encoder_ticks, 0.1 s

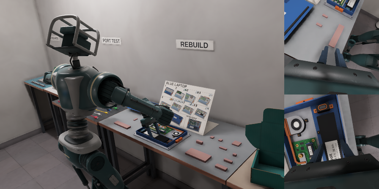R joints 48 38 -80 111 -133 105 160, 358 -200 30, 1 -35 -94, -100 0 -1, 54. L joints 13 82 -41 123 -81 41 -52, 339 236 112, 17 -61 -77, -96 -27 0, 23. Torso joints 450. Base. Camera -592 -1210 811, 62 71 -34, 72 -68 -11
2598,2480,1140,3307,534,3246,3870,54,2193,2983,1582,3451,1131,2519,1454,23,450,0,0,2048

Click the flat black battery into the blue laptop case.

2583,2483,1134,3292,523,3219,3863,43,2196,2979,1582,3450,1126,2524,1459,23,449,0,0,2048
